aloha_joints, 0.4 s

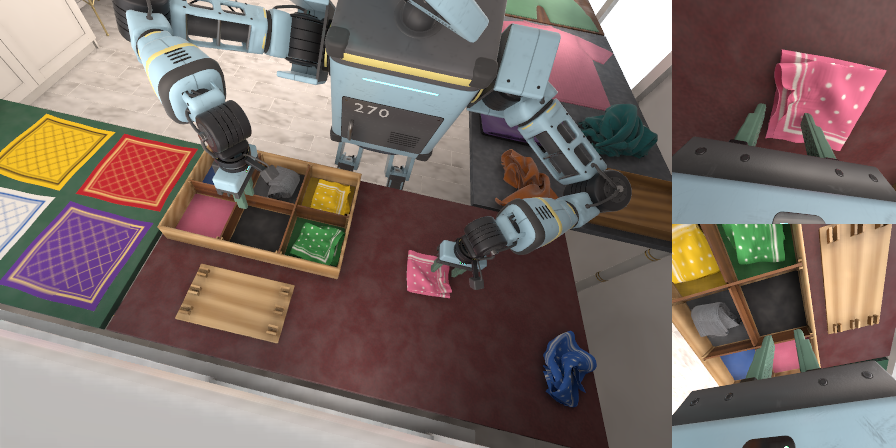R joints 144 60 -122 121 101 -78 -33, 418 -289 202, 1 1 -100, 100 -1 1, 29. L joints 75 58 -75 121 66 -83 -118, 388 253 18, 0 -4 -100, 2 -100 4, 50. Torso joints 443. Base. Camera 785 -43 793, -51 -4 -86, -22 97 9
[1.309, 1.005, -1.302, 2.107, 1.153, -1.457, -2.053, 0.45, 2.511, 1.039, -2.129, 2.112, 1.768, -1.359, -0.582, 0.26, 0.443, 0.000, 0.000, 0.000]

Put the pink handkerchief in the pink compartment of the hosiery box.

[1.303, 1.003, -1.304, 2.102, 1.146, -1.450, -2.054, 0.45, 2.510, 1.039, -2.129, 2.112, 1.768, -1.359, -0.582, 0.26, 0.443, 0.000, 0.000, 0.000]
